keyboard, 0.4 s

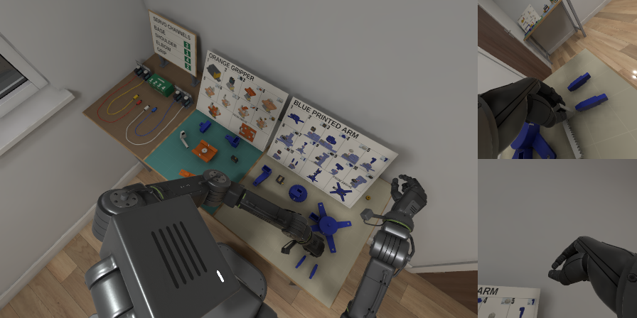R 412 657 247, 16 54 83, 68 -67 30, 0, tips 13 31 104, 13 47 105, 5 37 62, -8 33 55, -18 33 50. L 229 1011 101, 0 100 0, -88 0 47, 6, tips 12 -30 104, 20 -48 105, 5 -48 105, -8 -34 49, -18 -33 45. Base. Camera 1049, -3 90 43, 100 4 0

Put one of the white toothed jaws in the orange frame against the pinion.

L> a1 r43 w2 x6 ring 0 -1 -2 little 0 -1 -1
